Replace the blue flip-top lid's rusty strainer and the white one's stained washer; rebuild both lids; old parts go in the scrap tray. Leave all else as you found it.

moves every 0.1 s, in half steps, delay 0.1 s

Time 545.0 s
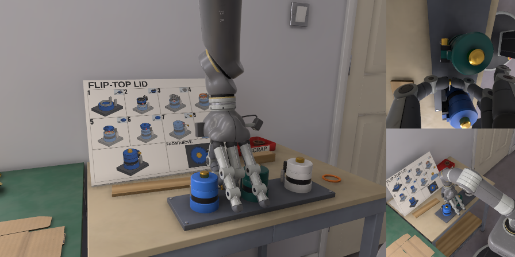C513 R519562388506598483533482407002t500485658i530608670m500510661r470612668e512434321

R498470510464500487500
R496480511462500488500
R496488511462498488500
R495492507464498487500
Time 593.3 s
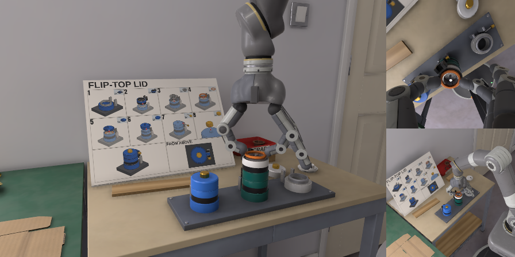C513 R536544389502600499595497467037t500468658i530595676m500528660r470601674e547410316

R500500500t500499500i500501500m500501500r500501500
Rt500498500i500501500m500502500
Rt500496500m500504500
Rt500493503i500510494m500510506r500508495
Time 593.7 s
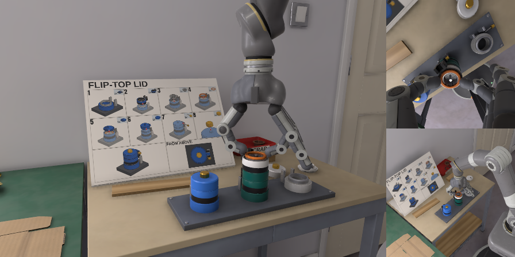C513 R536544389502600499595497468040t500467658i530596676m500530660r470602674e547410316

Rt500491510i500517490m500512512r500514491
Rt500492510i500517490
Ri500515490
Ri500512491r500505496
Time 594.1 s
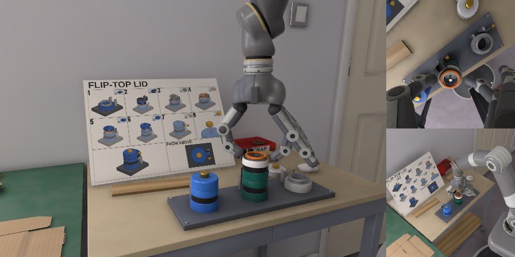C513 R536544389502600499595497468062t500457668i530614665m500542672r470614666e547410316

Rt500499501i500510492r500505496
Rr500505496
Rr500505496
Rt500501499r500505496
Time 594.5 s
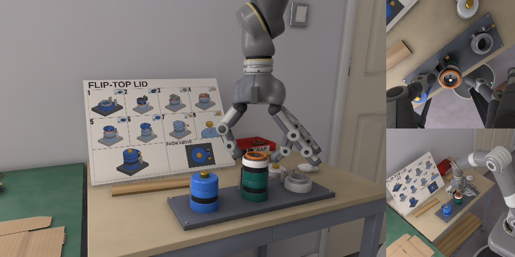C513 R536544389502600499595497468063t500456670i530624658m500542672r470618663e547410316

Rt500499500r500505496
Rr500505495
hold
hold
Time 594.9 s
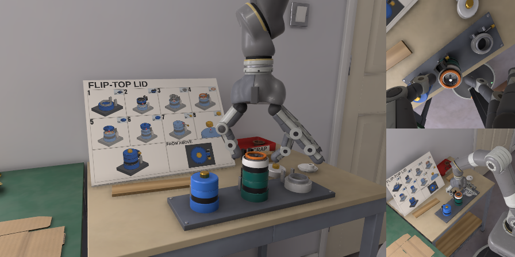C513 R536544389502600499595497468064t500455670i530624657m500542672r470623658e547410316

R500514500501502502500
R501524497501504506500
R502522499
R501512502
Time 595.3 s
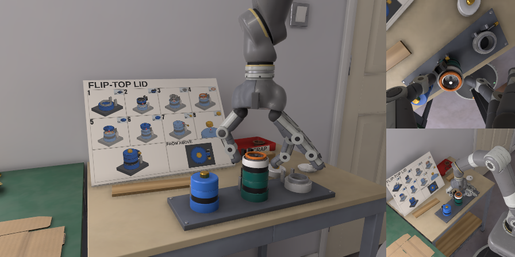C513 R536548389500600500594500466064t500455670i530624657m500542672r470625657e547411318

hold
hold
Rt500502498m500496494
Rt500506492m500495493
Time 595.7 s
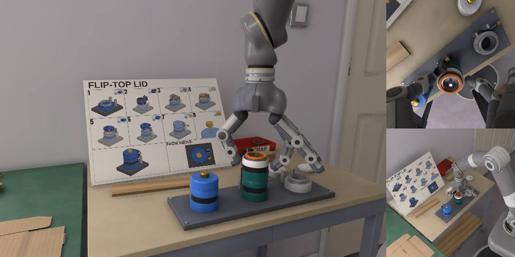C513 R536548389500600500594500466062t500455669i530624657m500541671r470625657e547411318

Rm500496492
Rm500496493
Rt500502501m500497500r500499501
Rt500504504i500495504m500489500r500496504
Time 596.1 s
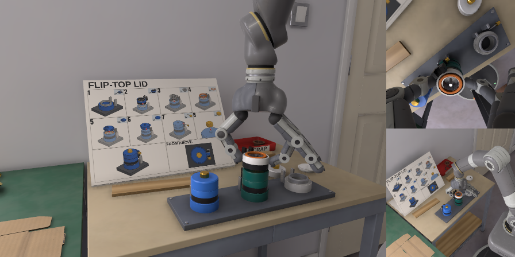C513 R536549389500600500594500466054t500460662i530624657m500538663r470625657e547411318

Rt500510503i500493506m500482498r500493506
Rt500512501i500492506m500480495r500493506
Rt500514497i500492506m500481491r500492506
Rt500515493i500492506m500482491r500492506
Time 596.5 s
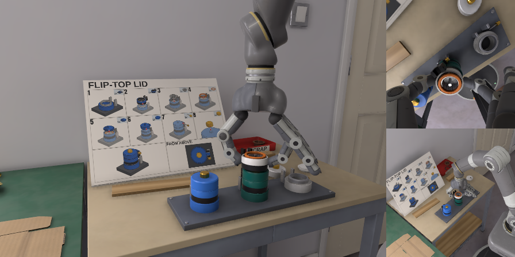C513 R536548389500600500594500466051t500459668i530616664m500534665r470617663e547411318

Ri500492505m500483492r500492506
Ri500492505r500492505
Ri500492505r500492505
Ri500492505r500492505
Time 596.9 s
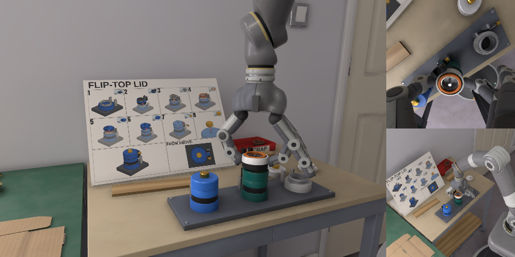C513 R536548389500600500594500466051t500461665i530606670m500535663r470607670e547411318

R502494499t500513495i500492505r500492505
R502488499i500493504r500493504
R500482500
R500480500
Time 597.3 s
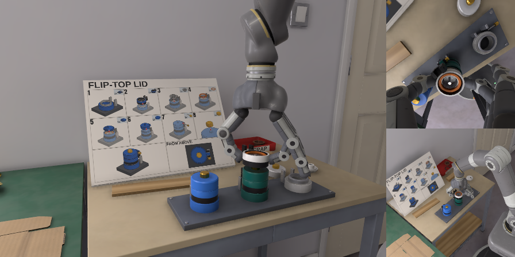C513 R536546389500600500594500466051t500461665i530598675m500535663r470599675e548411317

R500476500
R503474501
R513480504
R530492510
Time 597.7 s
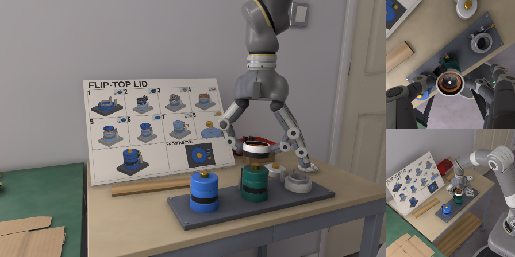C513 R537541389500600500594500466051t500461665i530597676m500535663r470598675e550409314

R552508519
R569524526
R580538529
R580544529500498500500
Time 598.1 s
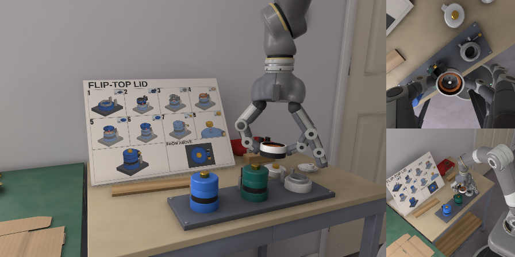C513 R551546394500600499594500466051t500461665i530597676m500535663r470598675e552411321

R573546526
R563544522
R541536515502500499500m500482495r500499500
R520526508
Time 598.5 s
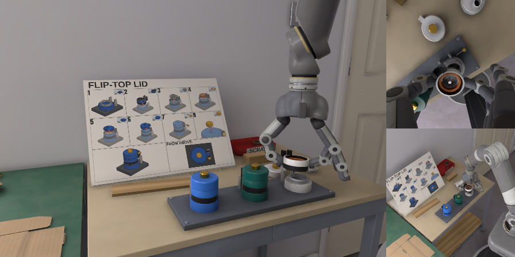C513 R565555399500600499594500467051t500461665i530597676m500535663r470598675e555416331

R505512502
R503504501r500498501
hold
hold
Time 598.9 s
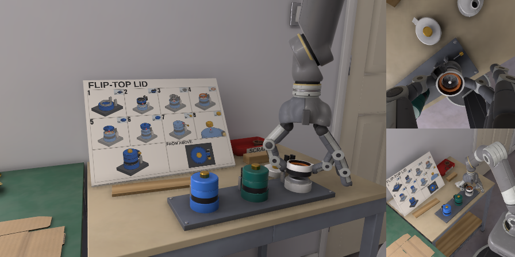C513 R566557400500600500594500467051t500461664i530597676m500535664r470596676e555417332

R500508500509498496500
R500518500513496491500
R497518499510498493500
R500514500t500510496m500486496
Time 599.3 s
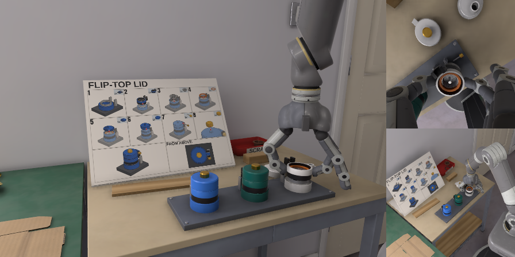C513 R566560400504600506595498468051t500461664i530597676m500535664r470595676e552417331

R500508500t500503499m500495499
R500504500t500499501m500500501
Rt500499503m500502504
Rt500497506m500503506
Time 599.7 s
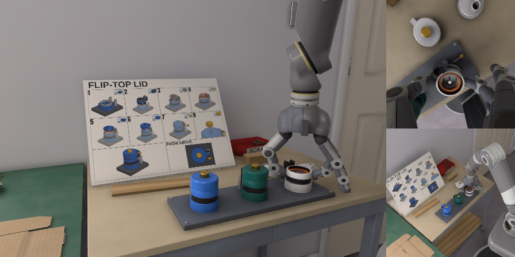C513 R566561400504600507595498468055t500459666i530597676m500537665r470595676e552417332

R500502500m500502505
hold
R500498500t500499500i500512493m500501501r500513493
R500492500i500520488r500517491
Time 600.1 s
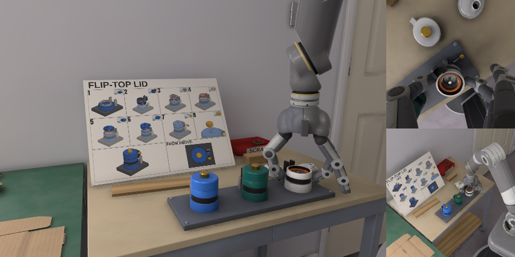C513 R566561400504600507595498468060t500456671i530599675m500540670r470598675e552418332

R500482500t500500498i500520487m500502501r500518489
R500466500i500513490r500514490
R501452502t500503496i500510492m500497494r500513489
R506450508498502501500t500510490m500489489r500512490
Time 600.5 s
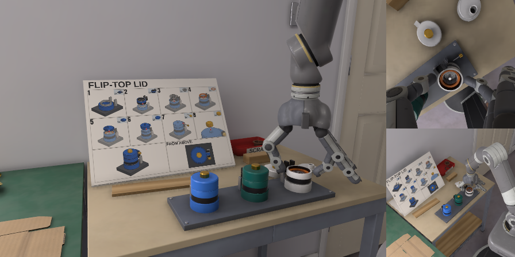C513 R566554400504600507595498468060t500457669i530617664m500540670r470616665e553414327

R513458518t500511489m500489490
R525474537496502502500t500509492m500490495
R534488550496504502500m500491499
R541504560496506502500t500502499m500490500
